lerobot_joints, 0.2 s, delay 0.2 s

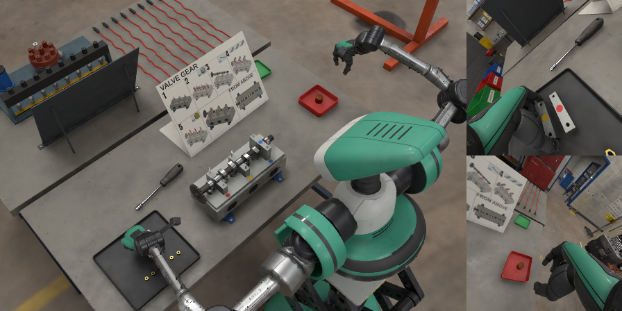R joints 112 87 -78 114 -103 86 -140, 472 -399 250, 0 0 -100, 97 -25 0, 23, tips 15 21 125, 15 73 125, 6 44 74, -10 40 66, -21 39 59. L joints 115 100 -116 106 76 -45 15, 462 492 25, 0 0 -100, -100 -5 0, 58, tips 15 3 124, 15 -98 126, 7 -43 74, -10 -40 66, -21 -39 59. Torso joints 226. Base. Camera -263 698 1404, 47 -38 -80, -65 -76 -2
{"right_j1.pos": 112.4, "right_j2.pos": 86.8, "right_j3.pos": -78.0, "right_j4.pos": 114.1, "right_j5.pos": -103.0, "right_j6.pos": 85.6, "right_j7.pos": -139.8, "right_grip.pos": 24, "right_thumb_x.pos": 14.9, "right_thumb_y.pos": 20.6, "right_thumb_z.pos": 124.7, "right_index_x.pos": 15.0, "right_index_y.pos": 73.2, "right_index_z.pos": 125.1, "right_middle_x.pos": 5.8, "right_middle_y.pos": 43.5, "right_middle_z.pos": 74.3, "right_ring_x.pos": -9.6, "right_ring_y.pos": 40.2, "right_ring_z.pos": 65.6, "right_little_x.pos": -21.3, "right_little_y.pos": 38.9, "right_little_z.pos": 59.4, "left_j1.pos": 114.5, "left_j2.pos": 99.9, "left_j3.pos": -116.1, "left_j4.pos": 106.1, "left_j5.pos": 75.9, "left_j6.pos": -44.9, "left_j7.pos": 14.6, "left_grip.pos": 61, "left_thumb_x.pos": 15.2, "left_thumb_y.pos": 3.0, "left_thumb_z.pos": 124.3, "left_index_x.pos": 15.0, "left_index_y.pos": -97.7, "left_index_z.pos": 126.2, "left_middle_x.pos": 6.6, "left_middle_y.pos": -43.4, "left_middle_z.pos": 74.3, "left_ring_x.pos": -10.1, "left_ring_y.pos": -39.8, "left_ring_z.pos": 66.5, "left_little_x.pos": -21.1, "left_little_y.pos": -39.0, "left_little_z.pos": 59.5, "t1.pos": 226.5, "forward.pos": 0.0, "left.pos": 0.0, "turn_left.pos": 0.0}

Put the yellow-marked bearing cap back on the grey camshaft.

{"right_j1.pos": 112.4, "right_j2.pos": 86.8, "right_j3.pos": -78.0, "right_j4.pos": 114.1, "right_j5.pos": -103.0, "right_j6.pos": 85.6, "right_j7.pos": -139.8, "right_grip.pos": 24, "right_thumb_x.pos": 15.0, "right_thumb_y.pos": 20.6, "right_thumb_z.pos": 124.7, "right_index_x.pos": 15.0, "right_index_y.pos": 73.4, "right_index_z.pos": 125.2, "right_middle_x.pos": 5.7, "right_middle_y.pos": 43.6, "right_middle_z.pos": 74.5, "right_ring_x.pos": -9.7, "right_ring_y.pos": 40.2, "right_ring_z.pos": 65.1, "right_little_x.pos": -20.7, "right_little_y.pos": 39.2, "right_little_z.pos": 59.6, "left_j1.pos": 114.5, "left_j2.pos": 99.8, "left_j3.pos": -116.1, "left_j4.pos": 106.0, "left_j5.pos": 76.0, "left_j6.pos": -44.9, "left_j7.pos": 14.6, "left_grip.pos": 41, "left_thumb_x.pos": 15.1, "left_thumb_y.pos": -13.3, "left_thumb_z.pos": 125.7, "left_index_x.pos": 15.0, "left_index_y.pos": -84.1, "left_index_z.pos": 128.4, "left_middle_x.pos": 6.6, "left_middle_y.pos": -43.4, "left_middle_z.pos": 69.5, "left_ring_x.pos": -10.0, "left_ring_y.pos": -40.0, "left_ring_z.pos": 61.8, "left_little_x.pos": -20.1, "left_little_y.pos": -39.0, "left_little_z.pos": 56.0, "t1.pos": 226.5, "forward.pos": 0.0, "left.pos": 0.0, "turn_left.pos": 0.0}
